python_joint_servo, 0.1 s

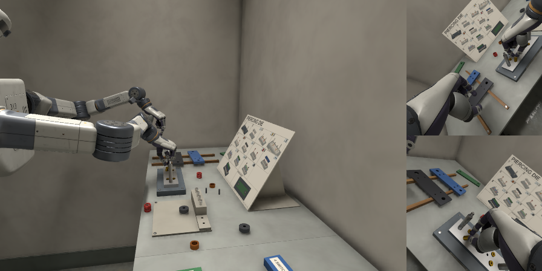R joints 78 3 -89 80 41 -72 80, 602 138 855, 4 12 -99, 99 11 5, 0, tips 16 38 123, 17 53 124, 7 44 68, -10 41 60, -21 41 54. L joints 59 63 -44 94 81 -71 -6, 593 359 943, 0 0 -100, -88 47 0, 11, tips 15 -28 124, 15 -66 125, 6 -43 74, -10 -40 66, -21 -39 59. Torso joints 620. Base. Camera 431 -903 1209, 30 93 -22, 95 -31 0
right.servo_j([1.370, 0.045, -1.550, 1.395, 0.721, -1.250, 1.388])
right.gripper.move(0.000)
right.move_thumb(0.016, 0.038, 0.123)
right.move_index(0.017, 0.053, 0.124)
right.move_middle(0.007, 0.044, 0.068)
right.move_ring(-0.010, 0.041, 0.060)
right.move_little(-0.021, 0.041, 0.054)
left.servo_j([1.022, 1.105, -0.773, 1.634, 1.405, -1.232, -0.097])
left.gripper.move(0.011)
left.move_thumb(0.015, -0.028, 0.124)
left.move_index(0.015, -0.066, 0.125)
left.move_middle(0.006, -0.043, 0.074)
left.move_ring(-0.010, -0.040, 0.066)
left.move_little(-0.021, -0.039, 0.059)
torso.move(0.620)
base.move(0.000, 0.000, 0.000)

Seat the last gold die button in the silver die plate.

right.servo_j([1.367, 0.083, -1.544, 1.415, 0.752, -1.192, 1.306])
right.move_thumb(0.015, 0.040, 0.124)
right.move_index(0.017, 0.053, 0.125)
right.move_middle(0.007, 0.044, 0.075)
right.move_ring(-0.010, 0.040, 0.066)
right.move_little(-0.021, 0.040, 0.059)
left.servo_j([1.021, 1.106, -0.773, 1.633, 1.407, -1.231, -0.098])
left.move_index(0.015, -0.065, 0.125)
